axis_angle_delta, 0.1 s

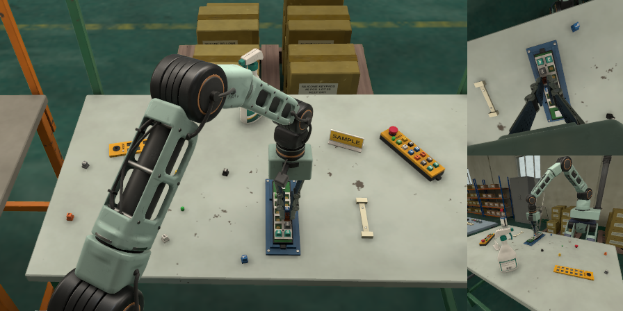R 444 -310 57, -15 0 -99, 0 100 0, 11. Base. Camera -329 -241 1085, 68 5 -73, 4 -100 -3

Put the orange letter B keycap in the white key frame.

position: 0.0 0.0 -0.4; gripper: 0.8
base: 0.0 0.0 0.0
